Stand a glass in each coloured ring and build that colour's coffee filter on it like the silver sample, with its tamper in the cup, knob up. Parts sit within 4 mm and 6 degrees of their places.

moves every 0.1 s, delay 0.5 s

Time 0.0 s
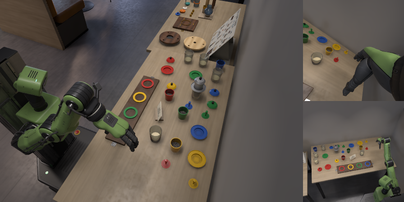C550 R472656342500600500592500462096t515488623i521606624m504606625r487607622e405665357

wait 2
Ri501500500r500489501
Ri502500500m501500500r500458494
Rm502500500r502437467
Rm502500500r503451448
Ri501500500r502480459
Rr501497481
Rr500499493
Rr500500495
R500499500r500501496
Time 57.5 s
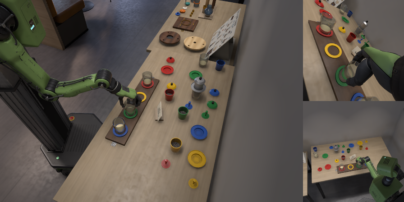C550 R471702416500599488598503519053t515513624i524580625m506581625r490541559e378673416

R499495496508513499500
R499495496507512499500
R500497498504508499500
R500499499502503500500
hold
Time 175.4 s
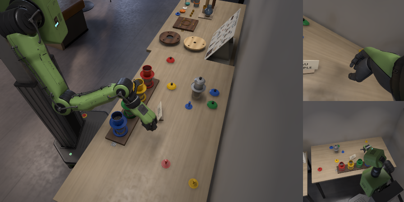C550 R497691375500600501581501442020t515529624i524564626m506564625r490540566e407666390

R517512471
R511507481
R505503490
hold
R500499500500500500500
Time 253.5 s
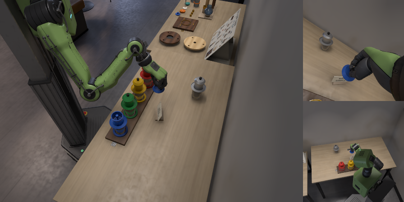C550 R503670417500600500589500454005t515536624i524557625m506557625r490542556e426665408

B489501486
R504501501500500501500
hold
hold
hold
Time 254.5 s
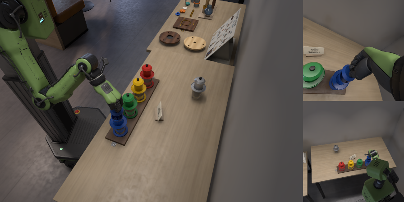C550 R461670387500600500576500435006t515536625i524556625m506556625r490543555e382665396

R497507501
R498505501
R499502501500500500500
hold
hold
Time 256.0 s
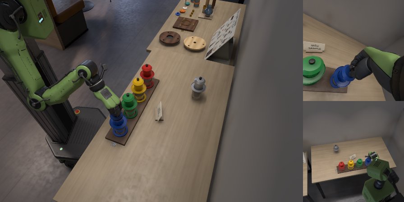C550 R459678387500600500577500436006t515536625i524557626m507556625r490543555e377667397

Rt500499500i500501500m500501500
R500499500t500498500i500502500m500502500
R500493500500501500500t500497500i500503500m500503500
R501484500t500496500i500504500m500504500
R505474499500502500500t500489500i500511500m500511500r500498504
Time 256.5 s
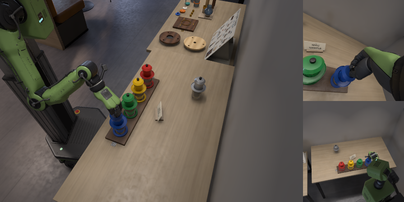C550 R459678387500600500577500436005t515537624i524557626m507557625r490543555e376668397

R510467496500503500500t500482500i499518500m500518500r500499505
R516467494t500476500i499523500m500523500r500500506
R520470493500501500500t500478500i500521500m500522500r500499506
R518477493
R512484495r500499503
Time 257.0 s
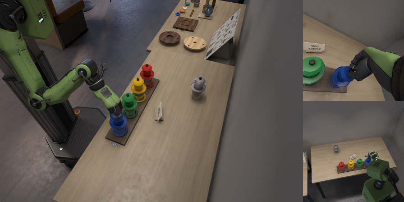C550 R459675387500600500576500436013t515533624i524561626m507560625r490543555e378667397

R505492498
R501498499r500500501
hold
R500500500
R499501501t500504500i500498500m499496500
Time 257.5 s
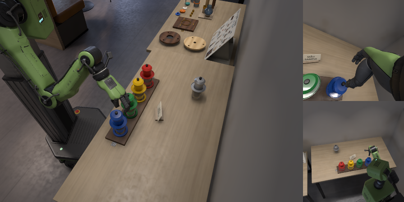C550 R467659384500600500574500433071t515504625i524590626m507590626r490541564e394660395

R495505502t500511500i500490500m499488500
R491510503t500511500i500490500m500488500
R486516504t500511500i500490500m500488500
R483519506t500510500i500489500m500488500
R484521506t500509500i500488500m500488500
R488521504t500509500m500494500
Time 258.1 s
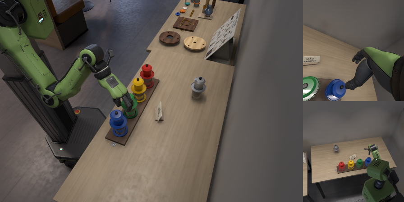C550 R468658384500600500574500433074t515503625i524591626m507591625r490541566e396659395

R493519502500499500500t500508500i500493500m500495500
R498515501t500502499i499496499m500497499
R500508501500499500500t500502500m500498500
Rt500503499i500498499m500499499
Rt501507499i500496500m500497499r500500498
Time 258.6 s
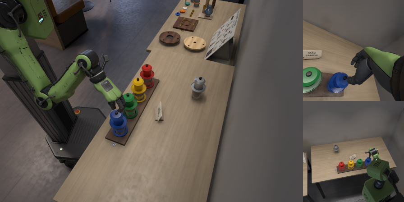C550 R461666386500600500574500433037t515519625i524573626m506571626r490541566e386664396

Rt500501500i500501500m500499500r500499500
R500501500501501501500i500502501m500501501
R501504499503504504500
R503508498505508506500r500500501
R502511498505507506500
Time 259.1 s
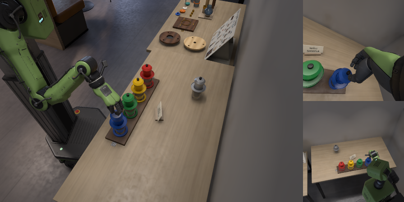C550 R459672386500600500575500434024t515526624i523565625m506566625r490541566e380666396

R501511499504505505500t500504500i500494500m500496500
R499510500t500505500i500493500m500495500
R499508501i500493499m500495500
Rt500504500i500493499m500495500
Rt500504500i500494500m500495500
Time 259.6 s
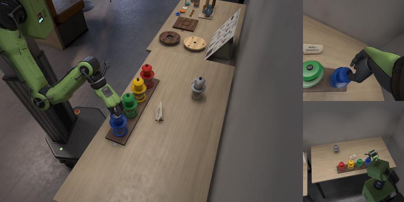C550 R460674386495600504571507430023t515528624i524566626m506566625r490540566e383665397

Rt500504500i500495500m500495500
Rt500499500i500501500m500494500
Rm500494500
Rt500505499i499496499m500499499
R500501500t501512497i499493498m500499498r500501498
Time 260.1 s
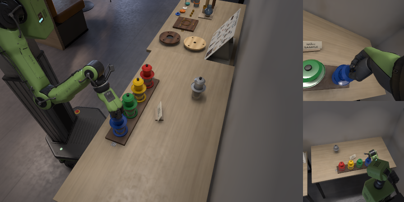C550 R460679386491599508568512427011t515533624i524558625m506560625r490540566e384666398

Rt501510498m500500499r500500497
Rm500499499r500500497
Rm500498499r500500497
R500500500500499500500r500500497
R499498501498496497500r500500497
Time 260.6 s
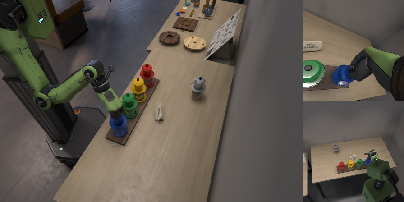C550 R460679386491599508568512427008t515532625i524556626m506553626r490540566e384666398

R498496502496493495500
R498495502495492494500r500501498
R499495502495493494500
R500496501497496496500r500501498
Rt501509497r500501499
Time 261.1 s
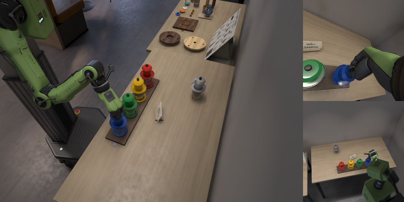C550 R460679386491599508568512428006t515534625i524555626m506554625r490540561e384666398

Rr500501499
R500500500500500500500
R500501500i498493498r500501499
R500505500500499500500t502509498
R500509500m500497499
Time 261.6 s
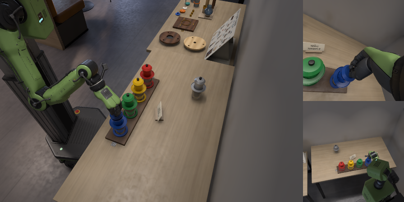C550 R459677387500600500576500435006t515534625i524555626m506554625r490541558e378667397

R500507500r500500499
hold
hold
hold
R500499500t501505499i499497499m500498499
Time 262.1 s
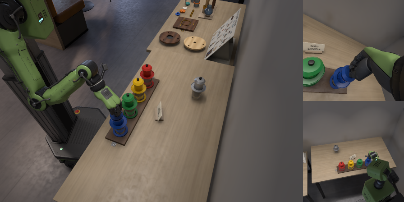C550 R459677387500600500577500436005t514535624i524555626m506555625r490543557e377667397

Rt499500500i500499500m500499500
Rt500499500i500502500m500502500
R500498500t500498500i500503500m500503500
R500492500t500497500i500504500m500504500
R501484500500501500500t500493500i500509500m500509500r500499503
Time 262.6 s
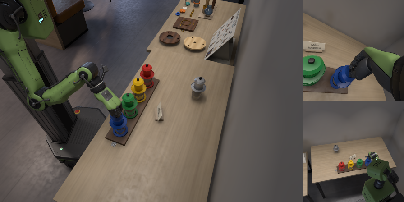C550 R459679387500600500577500436005t515535625i524555626m507554625r490543556e376668397

R505474499500503500500t501486499i499515499m500516499r500499505
R510466497500503500500t501480499i499521499m500522500r500499505
R516465494500502500500t500476499i500524499m500525500r500499505
R520469492t500483500i500518500m500519500r500499505
R518477493r500499504
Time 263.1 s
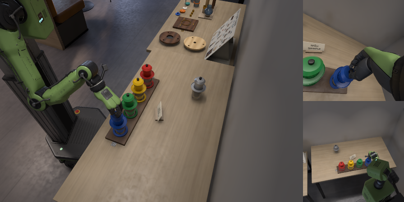C550 R459677387500600500577500436013t514531625i524560626m507558626r490543556e377667397

R512484496
R506492498500500500500
hold
hold
hold
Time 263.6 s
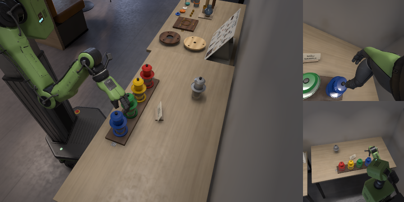C550 R467660384500600500574500433072t515503624i524590626m507590625r490541564e391661395

hold
R500499500
hold
hold
hold
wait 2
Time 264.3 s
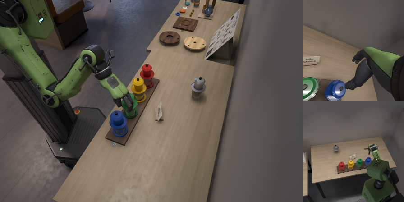C550 R469658383500600500574500433075t515502624i524591626m507592625r490540566e396658395

hold
hold
hold
hold
hold
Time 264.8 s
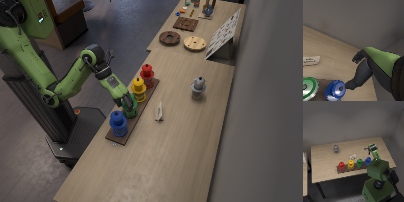C550 R469657383500600500574500433075t515502624i524591626m507592625r490540566e396658395

hold
hold
hold
hold
hold
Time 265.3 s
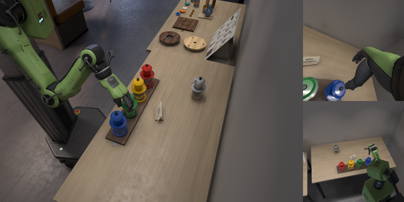C550 R469657383500600500574500433075t515502624i524591626m507592625r490540566e396658395

done
